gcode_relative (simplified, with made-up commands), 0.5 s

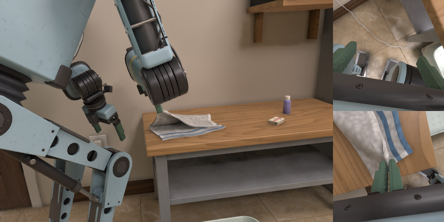R 335 -149 561, 18 -21 -96, -78 -62 -1, 5. L 183 -39 500, 36 9 -93, 7 -100 -7, 110. Camera -341 -722 822, 75 60 -29, 61 -79 -6

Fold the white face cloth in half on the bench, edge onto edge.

T1 G91 G1 X-5.1 Y-7.4 Z-44.6 A0.0 B0.0 C0.0 S6.4
